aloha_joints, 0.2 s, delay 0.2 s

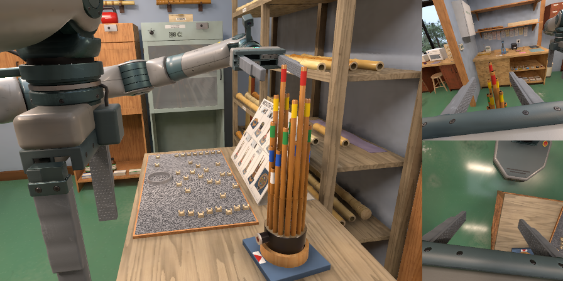R joints 112 50 -88 123 -68 97 -105, 469 -231 277, 0 0 -100, 0 100 0, 128. L joints 93 29 -77 53 -25 65 -69, 799 62 431, 8 -98 -18, -100 -9 0, 81. Torso joints 617. Base. Camera 567 -526 489, 13 94 -31, 99 -14 -3
[1.631, 0.505, -1.336, 0.933, -0.436, 1.136, -1.211, 0.63, 1.947, 0.866, -1.541, 2.155, -1.192, 1.696, -1.825, 1.00, 0.617, 0.000, 0.000, 0.000]

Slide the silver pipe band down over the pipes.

[1.639, 0.507, -1.334, 0.933, -0.436, 1.139, -1.207, 0.83, 1.947, 0.867, -1.541, 2.156, -1.192, 1.696, -1.824, 1.00, 0.617, 0.000, 0.000, 0.000]
